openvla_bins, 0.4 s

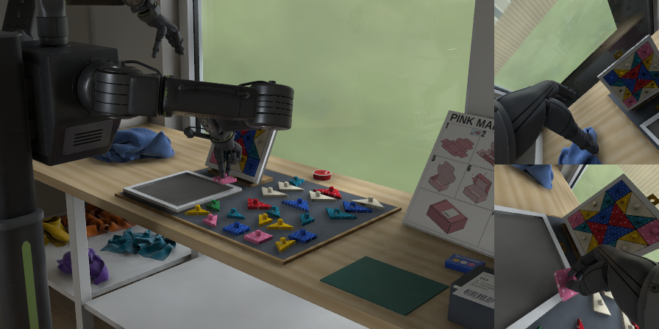R -63 23 1802, 1 96 29, 24 -28 93, 5, tips 13 30 105, 20 46 105, 6 49 106, -8 35 49, -18 35 44. L -228 -322 1930, 0 96 29, -71 21 -68, 81, tips 13 10 103, 18 -89 104, 3 -90 105, -11 -90 102, -24 -88 86. Base. Camera 624, 0 -96 -29

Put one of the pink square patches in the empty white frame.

122 129 135 128 125 127 0 128 128 128 128 128 128 128 128 128 128 128 128 128 128 128 128 128 128 128 128 128 255 128 128 128 128 128 128 128 128 128 128 128 128 128 128 128 128 128 128
